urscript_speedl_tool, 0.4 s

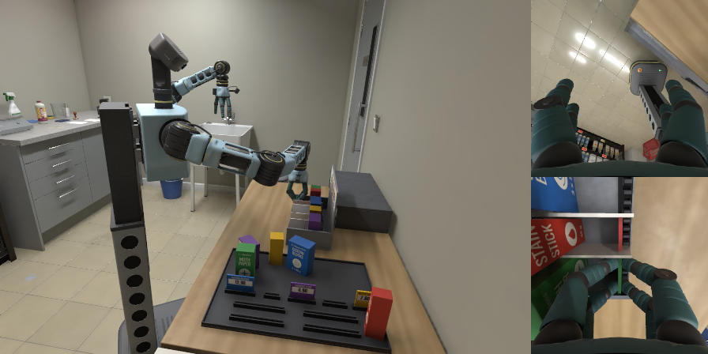R 158 511 1159, 0 100 -1, -99 0 15, 0, tips 19 -7 131, 19 8 131, -19 8 131, -19 -7 130. L -213 211 1524, 0 100 0, 42 0 -91, 112, tips 19 66 131, 19 -66 131, -19 -66 131, -19 66 131. Base. Camera 1431, 1 34 94, 100 -4 0

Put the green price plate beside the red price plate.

speedl(in_tool([-0.002, 0.000, 0.002, 0.00, 0.00, 0.00]), a=5) # right
rq_move(255) # right
set_thumb([0.000, -0.023, 0.008]) # right
set_index([0.000, 0.033, 0.018]) # right
set_middle([0.000, 0.033, 0.015]) # right
set_ring([0.000, -0.025, 0.013]) # right
speedl(in_tool([0.000, 0.000, 0.000, 0.00, 0.00, 0.00]), a=5) # left
rq_move(0) # left
set_thumb([0.000, 0.000, 0.000]) # left
set_index([0.000, 0.000, 0.000]) # left
set_middle([0.000, 0.000, 0.000]) # left
set_ring([0.000, 0.000, 0.000]) # left
set_base([0.000, 0.000, 0.000])
